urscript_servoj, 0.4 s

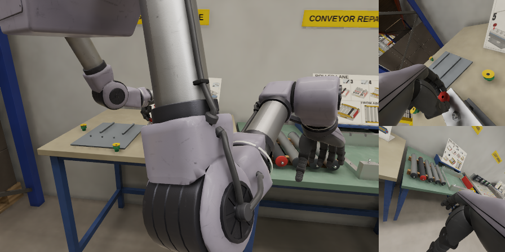R joints -15 22 125 14 -71 13, 400 -340 167, 0 0 -100, 100 0 0, 96, tips 15 -12 123, 26 105 124, 5 106 125, -16 106 122, -40 102 103. L joints 19 1 72 -34 -106 111, 456 390 109, 1 2 -100, 44 -90 -2, 19, tips 15 -29 124, 22 -63 125, 5 -64 125, -12 -43 56, -28 -40 51. Torso joints 632. Base. Camera -162 -480 444, 67 66 -33, 71 -70 2
servoj([-0.2637, 0.3817, 2.1762, 0.2494, -1.2369, 0.2228]) # right
rq_move(0) # right
set_thumb([0.015, -0.012, 0.123]) # right
set_index([0.026, 0.105, 0.124]) # right
set_middle([0.005, 0.106, 0.125]) # right
set_ring([-0.016, 0.106, 0.122]) # right
set_little([-0.040, 0.102, 0.103]) # right
servoj([0.3299, 0.0258, 1.2629, -0.5951, -1.8504, 1.9318]) # left
rq_move(203) # left
set_thumb([0.015, -0.029, 0.124]) # left
set_index([0.022, -0.063, 0.125]) # left
set_middle([0.005, -0.064, 0.125]) # left
set_ring([-0.012, -0.043, 0.056]) # left
set_little([-0.028, -0.040, 0.051]) # left
set_torso([0.632])
set_base([0.000, 0.000, 0.0000])

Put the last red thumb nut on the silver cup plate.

servoj([-0.2630, 0.3809, 2.1764, 0.2491, -1.2377, 0.2222]) # right
servoj([0.1210, 0.0429, 1.5381, -0.5975, -1.5114, 1.3736]) # left
rq_move(243) # left
set_thumb([0.017, -0.049, 0.118]) # left
set_index([0.021, -0.053, 0.122]) # left
set_middle([0.005, -0.054, 0.121]) # left
set_ring([-0.012, -0.042, 0.056]) # left
set_little([-0.027, -0.040, 0.051]) # left
set_base([0.000, 0.000, -0.0003])
